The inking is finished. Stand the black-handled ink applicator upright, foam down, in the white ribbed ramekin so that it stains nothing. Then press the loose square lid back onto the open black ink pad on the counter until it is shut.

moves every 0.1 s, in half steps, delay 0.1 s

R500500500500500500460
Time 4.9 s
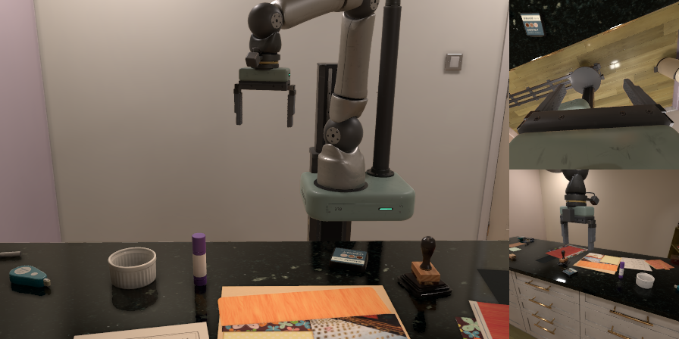C516 R505557539500600499403500523110e569484602

R507502492498500500460
R519506483498498500463
R535510469496496500500
R552514454492494501500
R565518443490492501500
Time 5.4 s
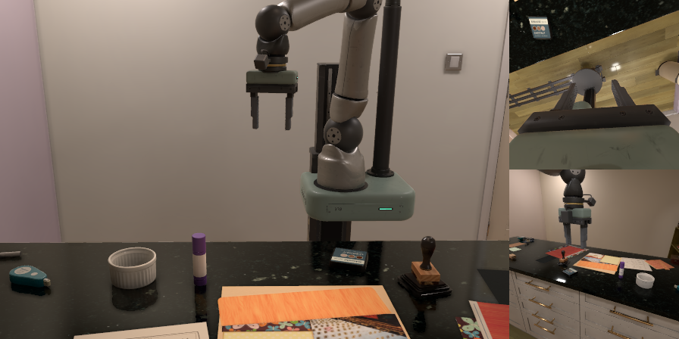C516 R512559532500600495402501520065e572484601

R573522433488488499500
R574522429484488499500
R576522430482488501500e514502501
R578522430482486501500e514502497
R576522428482486501500e517504489
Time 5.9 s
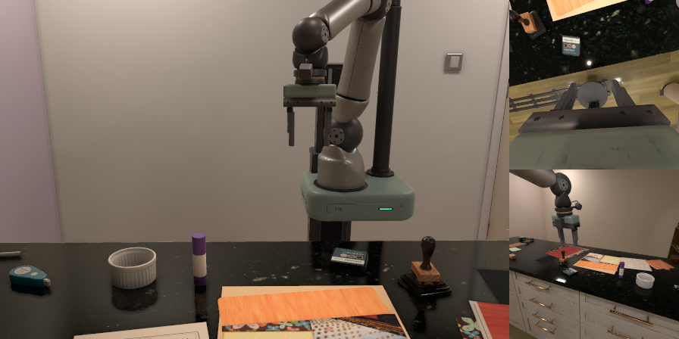C516 R531565515501598483401502510065e577485600

R576522428482486499500
R578524430482486499500
R576526430480486500500
R576526430480484500500
R574526427482486501500
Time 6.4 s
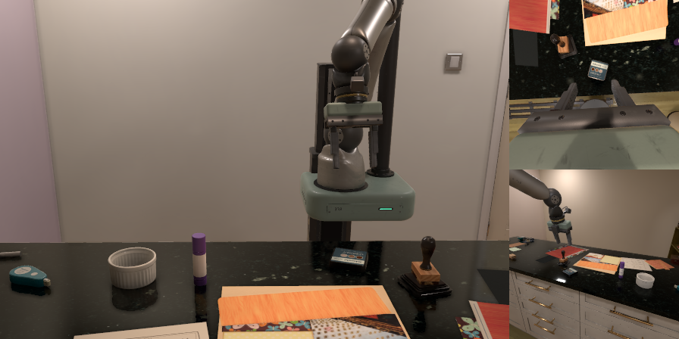C516 R555572494505593465400503494065e585488593

R574530427482486501500
R572534429482486499500
R567536431484488499500
R561540436486490499500
R552546446488492499500
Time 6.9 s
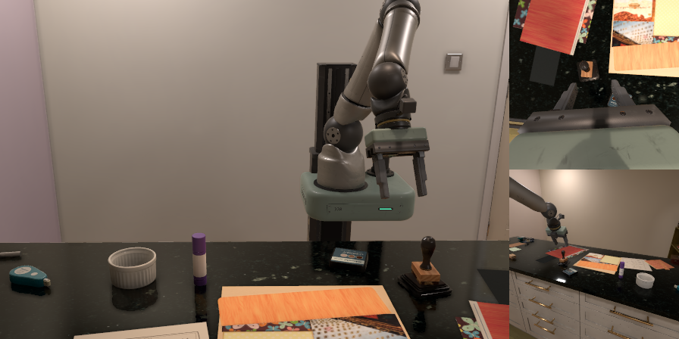C516 R574582475510587452402501482065e592494582

R533540458490494499500
R516532473494496500500
R505520488
hold
hold
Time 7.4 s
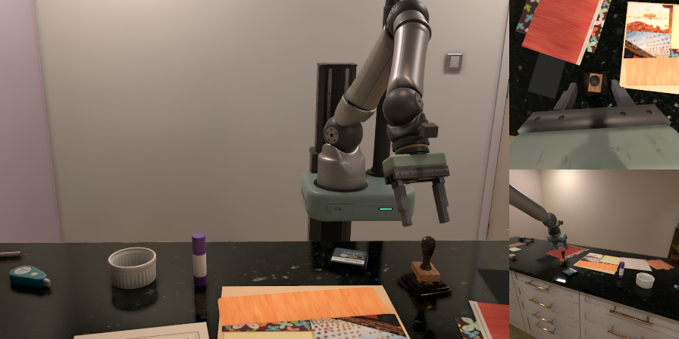C516 R579590468511585449402500479065e594497575

hold
hold
R501516492
R503532486498498502500
R504544480
R504546478
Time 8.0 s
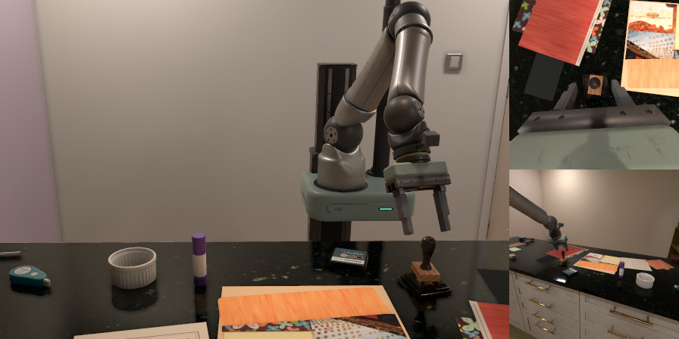C516 R580596466511585448402499478065e595500571

R502540480
R501526488
R500512496
R502504498
hold
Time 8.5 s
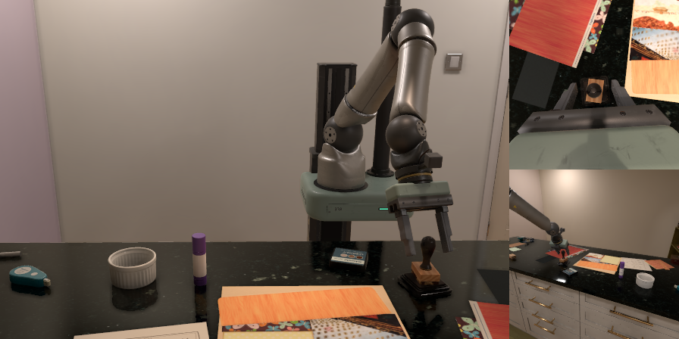C516 R580602462511585448402499478065e595503566

R500498500500500500460
R500498500500500500460
R500500500500500500460
R500500500500500500465
hold
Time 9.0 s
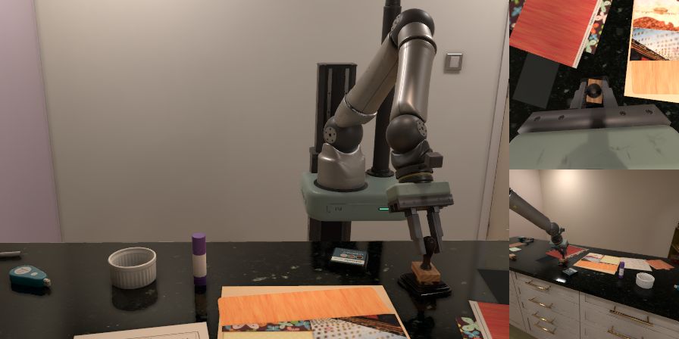C516 R580602462511585448402499478025e595503566

hold
hold
hold
R498484500
R498466500
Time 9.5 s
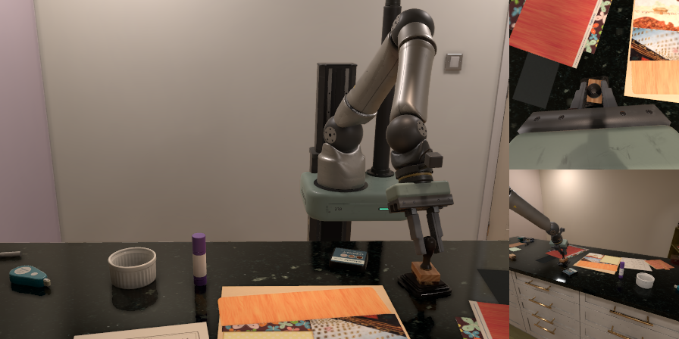C516 R580602462511585448402499478025e595503566

R492442501500502500500
R482426501500504500500
R464418501500506500500e500484526
R444420502500510500500
R424436502500510500500
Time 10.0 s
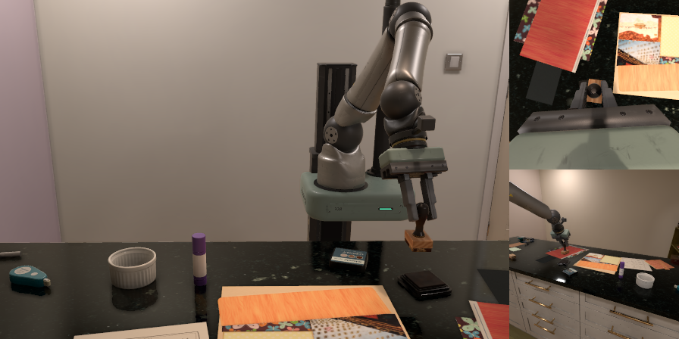C516 R574583463509585448402500482025e595499572

R405456505500510500500
R399476504500512500500
R397490506500512500500
R393496506500512500500
R393500504500514500500
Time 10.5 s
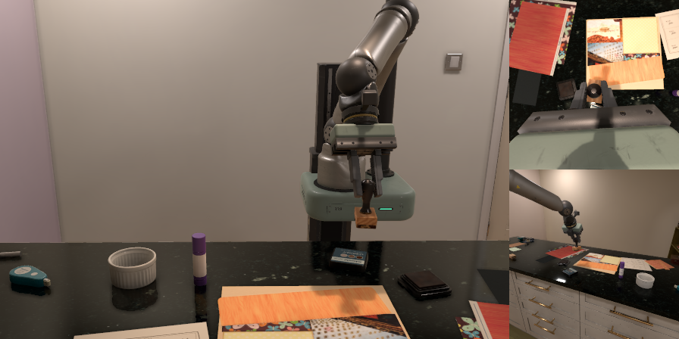C516 R547574464504585447400500493025e587497572

R395500504500514500500
R393500506500514502500
R393500506500514500500
R395502506500514500500
R395502504500514500500e465522465
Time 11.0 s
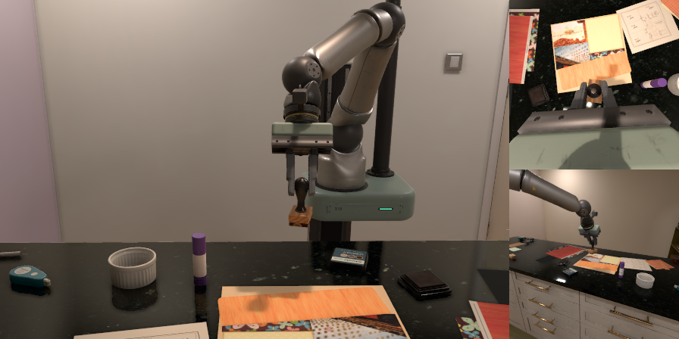C516 R515575465496585447400500507025e574501562

R395500504500514500500e461524465
R393500506500514502500e454524466
R393498508498514502500e450526468
R395500506498514500500
R395500506500514500500
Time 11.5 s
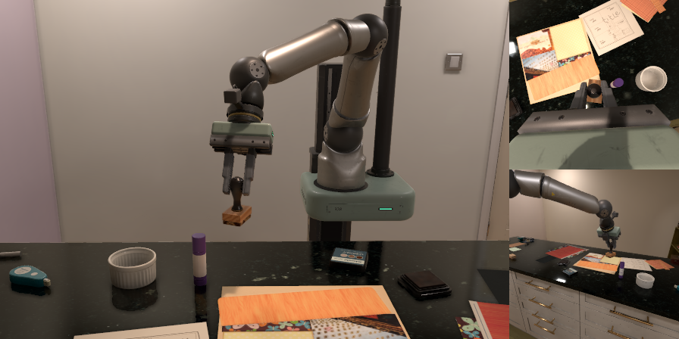C516 R488574467489585448402500520025e564506554

R393500506500512500500
R393500506500512500500
R393500506500512500500
R397504506498512502500
R401520504498510502500
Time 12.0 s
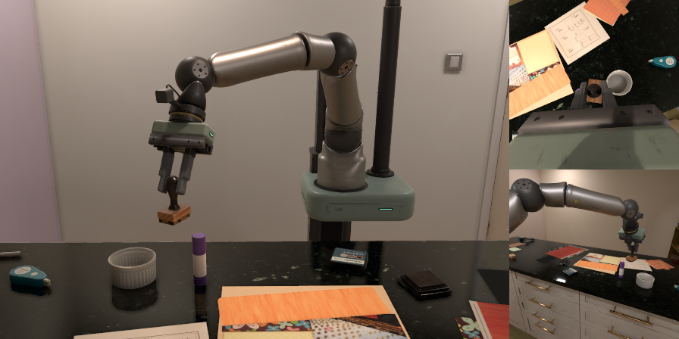C516 R458575468484585450405500531025e545517547

R409540503500510500500
R434558503500508500500
R462564503498506500500e477538484
R484552501498504502500e493524485
R494538500500502502500
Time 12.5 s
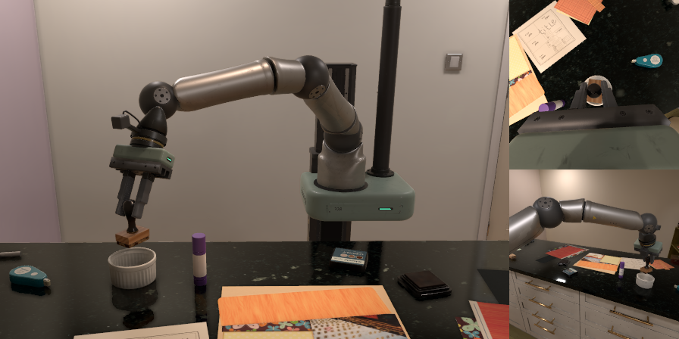C516 R440589469479585451408500538025e530530543

R500518502
hold
hold
hold
R500512500
R500524500
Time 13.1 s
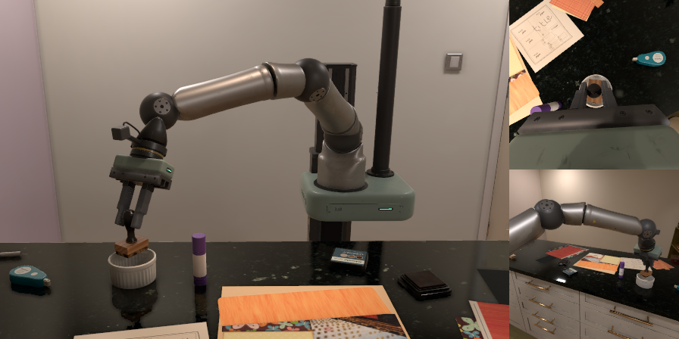C516 R440591469479585451408499539025e530531543

R500536500
R500542502
R500538502
R500528500
R500518500
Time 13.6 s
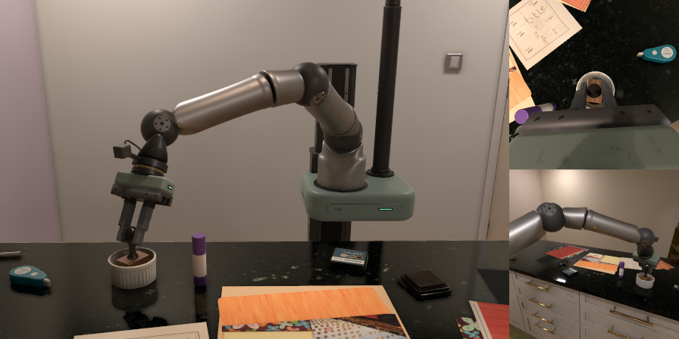C516 R440601469479585451408499539025e529533541

R500514500
R500508500
hold
hold
R500502500500500500530
hold
